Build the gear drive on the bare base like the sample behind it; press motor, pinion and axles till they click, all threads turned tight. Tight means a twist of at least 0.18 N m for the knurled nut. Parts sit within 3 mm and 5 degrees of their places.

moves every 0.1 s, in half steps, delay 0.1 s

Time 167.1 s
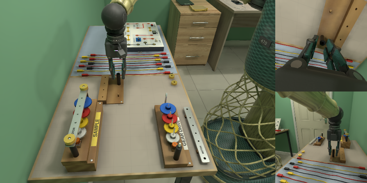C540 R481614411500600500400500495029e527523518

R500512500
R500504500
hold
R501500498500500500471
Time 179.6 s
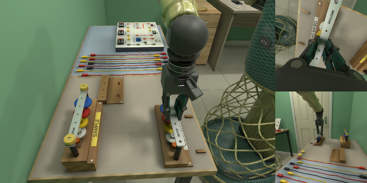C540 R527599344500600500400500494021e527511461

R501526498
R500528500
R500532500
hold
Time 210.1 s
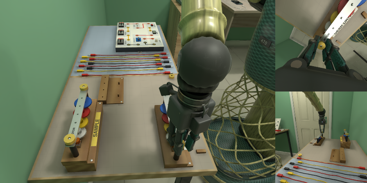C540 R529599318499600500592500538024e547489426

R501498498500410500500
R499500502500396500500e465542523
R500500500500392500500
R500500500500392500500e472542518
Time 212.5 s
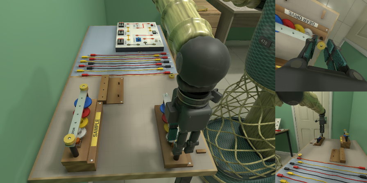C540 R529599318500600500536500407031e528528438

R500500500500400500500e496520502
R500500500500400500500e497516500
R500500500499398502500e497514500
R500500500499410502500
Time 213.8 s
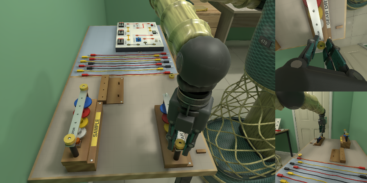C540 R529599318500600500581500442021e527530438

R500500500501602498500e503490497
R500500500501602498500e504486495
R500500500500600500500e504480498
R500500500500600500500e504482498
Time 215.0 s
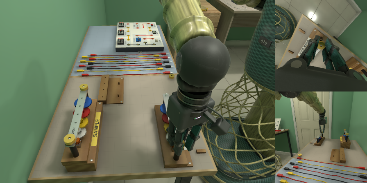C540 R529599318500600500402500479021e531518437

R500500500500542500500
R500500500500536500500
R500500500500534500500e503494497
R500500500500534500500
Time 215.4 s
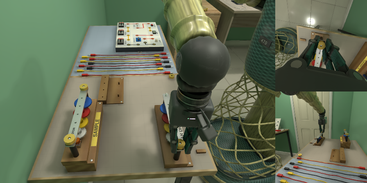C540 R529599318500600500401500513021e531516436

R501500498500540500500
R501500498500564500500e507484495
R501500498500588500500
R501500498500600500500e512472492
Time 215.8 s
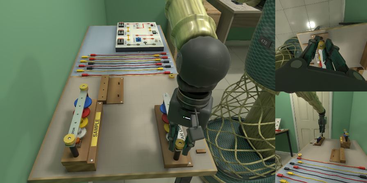C540 R529599318500600500415500552021e533511435

R501500498500604500500
R501500498500606500500e516468490
R501500498500606500500
R501500498498606499500e519466487
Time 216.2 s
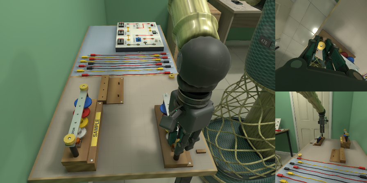C540 R529599318500600500478500598021e537504433

R501500498498606499500
R501500498501606498500e524464483
R501500498501606498500e524466483
R501500498500606500500e528462482
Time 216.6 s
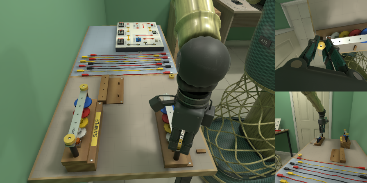C540 R528599318500600500555500583021e542496429

R503500500500600500500
R503500500500566500500e521474486
R504500498500524500510
R501500498500466500500
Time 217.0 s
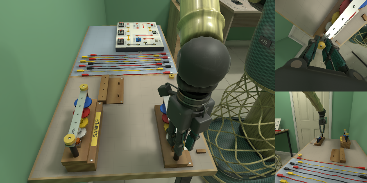C540 R528599318500600500593500537021e546491427

R501498498500416500500e473534517
R499498502500396500500e465544523
R499500502500394500500e469542522
R500500500499394502500e473540517
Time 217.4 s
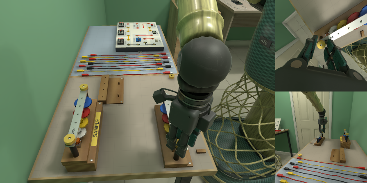C540 R529599318500600500554500584031e540499430

R501500498499394502500
R500500500500394500500e479538514
R499500502500396500500e479540514
R499500502500396500500e483534512
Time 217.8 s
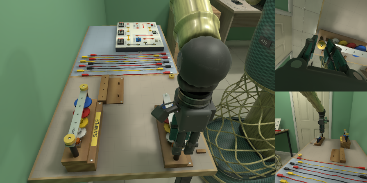C540 R529599318500600500477500597031e535507434

R500500500500394503500e484534510
R501500498500396503500
R500500500500398500500e488530506
R500500500500398500500e486534507
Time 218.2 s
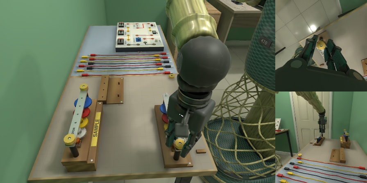C540 R529599318500600500414500551031e532514436

R499502502500400500500
R502500501500400500500e491526505
R502498501500400503500e491528505
R501500498499400502500
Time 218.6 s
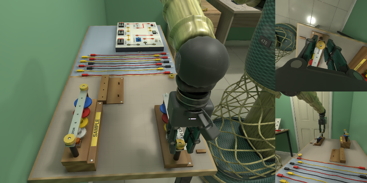C540 R529599318500600500403500477031e530520437

R500502500500398500500e493526502
R500498500500398500500
R500500500500400500500e494524501
R500500500500400500500
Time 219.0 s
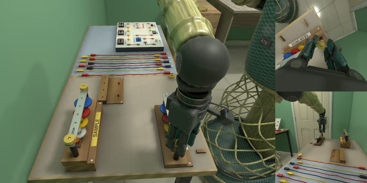C540 R529599318500600500447500415031e528525438

R500500500499400502500e495520503
R500500500499398502500e495520503
R502500501502398501500e497518500
R500500500502400501500
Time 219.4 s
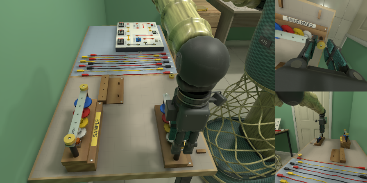C540 R529599318500600500521500402031e528529438

R501500498500400500500e497516500
R500498500500400500500e496520502
R499500502500398500500
R500500500499408502500e497510503
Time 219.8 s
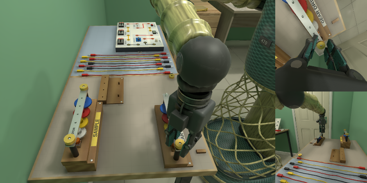C540 R529599318500600500583500445031e527532438

R501500498499446502500
R500500500500482500500
hold
hold
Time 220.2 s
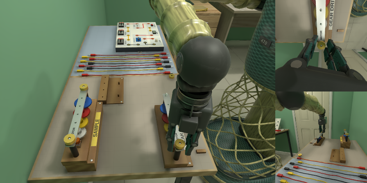C540 R529599318500600500597500476031e527533439

R502500501500544500486e500498500
R500500500500586500500
R500500500500600500500e503488497
R500500500500602500500
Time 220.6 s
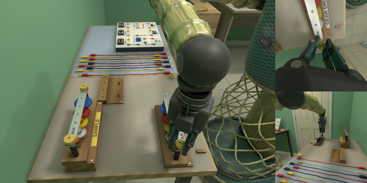C540 R529599318500600500579500439021e527531438

R500500500500600500500e503486500
R500500500500600500495
R500500500500600500500e503486500
R500500500500600500500
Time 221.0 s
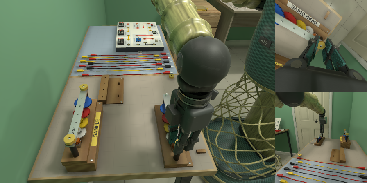C540 R529599318500600500514500401021e528528438

R500500500500600500500e504482498
R500500500500600500500
R500498500500600500500e505480497
R500500500500600500500
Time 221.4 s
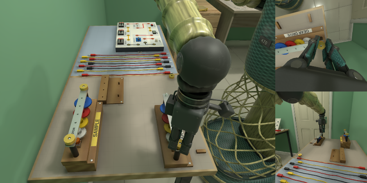C540 R529599318500600500442500419021e529523437

R500498500500600500500e505482497
R500498500501600498500
R500498500501600498500e508476496
R500498500500600500500
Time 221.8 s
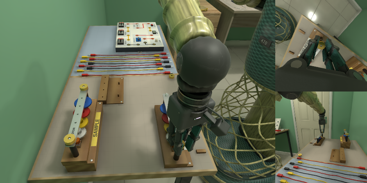C540 R529599318500600500402500482021e530519437

R500498500500600500500e509472495
R500500500500602500500e509474495
R500500500500604500500e511472493
R501498498500604500500
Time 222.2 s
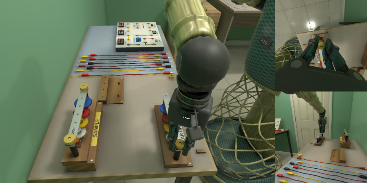C540 R529599318500600500417500556021e533512435

R501498498500604500500e515468491
R501498498500606500500
R501500498500598500500e516470490
R500500500500478500500
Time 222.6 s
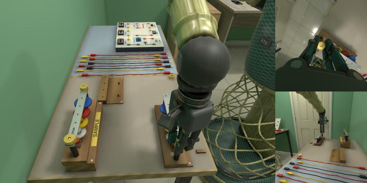C540 R529599318500600500482500598022e536505433

hold
hold
hold
hold
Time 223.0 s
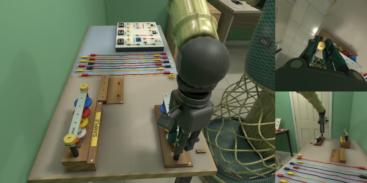C540 R529599318500600500464500593021e535507434

R500500500500512500490e500500500
R500500500500526500500
R500500500500532500500
R501500498500532500500e505490497
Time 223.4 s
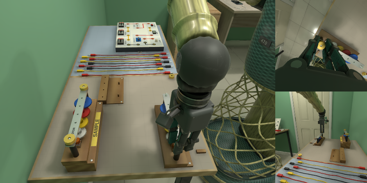C540 R529599318500600500475500597021e536506433

R501500498500534500500
R500500500500534500500e505490497
R500500500500534500500
R500500500500532500500
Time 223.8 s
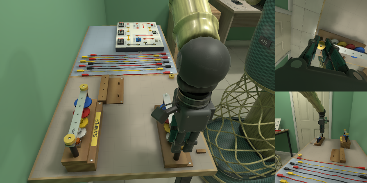C540 R529599318500600500498500600021e537504433

R500500500500522500500e503496497
hold
hold
R500500500500504500511
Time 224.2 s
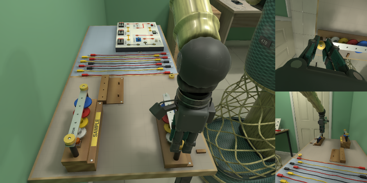C540 R529599318500600500510500600021e537503432

hold
R500498500500502500500
hold
R501496498
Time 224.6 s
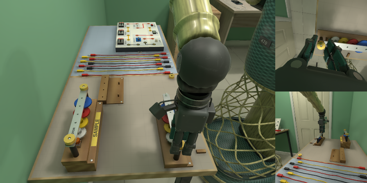C540 R528599318500600500511500599032e537503432

R500486500
R502470504500498500500
R505454519500490500500e500478526
R505450538500482500505e493476546
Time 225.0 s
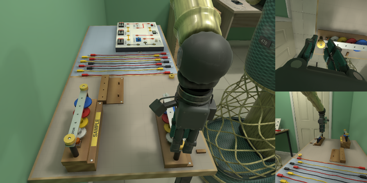C540 R529595319500600500509500600032e538500435

R507464568500468500500e485476573
R509482593500456500500e478482593
R512498605500450500500e476492602
R514508607501448498500e478500603
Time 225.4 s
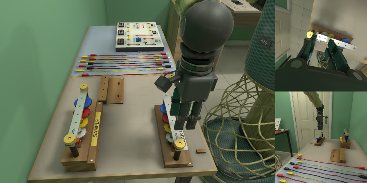C540 R531588335499600500482500598037e534496454

R512514605501448498500e480506600
R512516605503448500500e483512600
R514518607503448500500e486514602
R512520605501450498500e491516603
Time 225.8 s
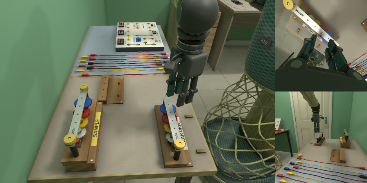C540 R533591359499600500446500584037e530497477

R512520605501450498500e495518604
R513522604502448501500e500520601
R513522604502448501500e503524601
R513522604501450498500e507524602
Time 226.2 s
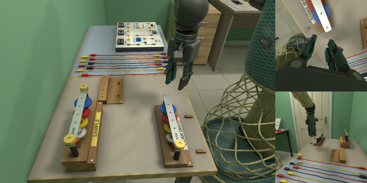C540 R536595382499600499418499557037e530502500

R512524605501450498500e515522602
R512526603503450500500e517526602
R512528600503450500500e520532599
R512530595503454500500e524530594
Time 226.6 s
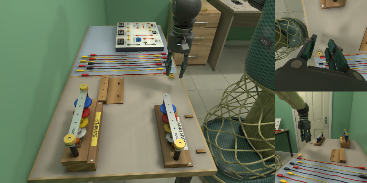C540 R539600405500600499402500521037e534508523

R510532580502462501500e523526576
R506530559500472500500e518526554
R505526532501484498500
R501524511503494500500
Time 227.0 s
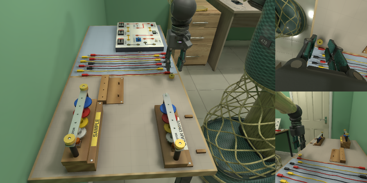C540 R541607421500600499400500495037e538513536

R502516501
R501506498500500500500
R500502500
hold
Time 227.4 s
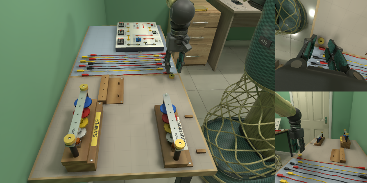C540 R541610421500600500400500494037e537514536

hold
hold
hold
R501510498
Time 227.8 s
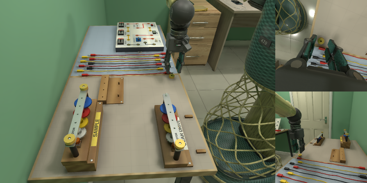C540 R541610422500600500400500494037e537514536

R500522497
R498534499e491520492
R500540500e489526494
R500534500e492520494
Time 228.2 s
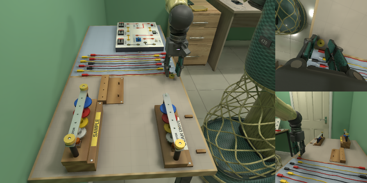C540 R541617421500600500400500494037e535518535

R500520500e495514496
R501508498e498504496
R501504498e498502499
hold
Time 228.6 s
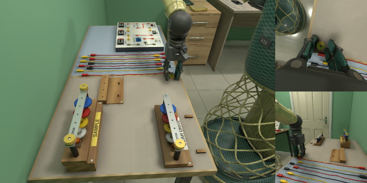C540 R541620421500600500400500494037e535519534

hold
R500500500500500500462
hold
hold
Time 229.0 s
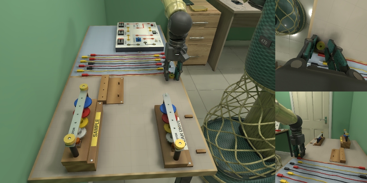C540 R541620421500600500400500494021e535519534

hold
hold
hold
R501486496
R499472489
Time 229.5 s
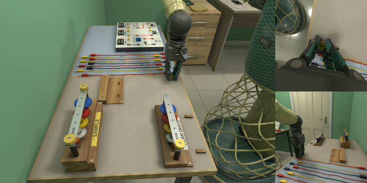C540 R541619421500600499400500494020e535519534

R493458468
R485446446e490470453
R481444428e484474438
R479448418e481474428
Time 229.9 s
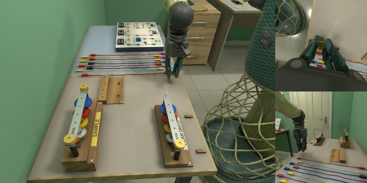C540 R538609410500600500400500494020e533513525

R476454413e481478420
R475456410e482482418
R477462409e485484418
R477464409e487486417
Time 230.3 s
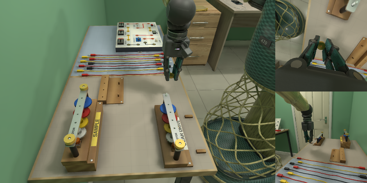C540 R532599391500600500400500494020e529508507

R477468411e489492419
R477474414e491494423
R480484427e493498430
R486494442e495502447
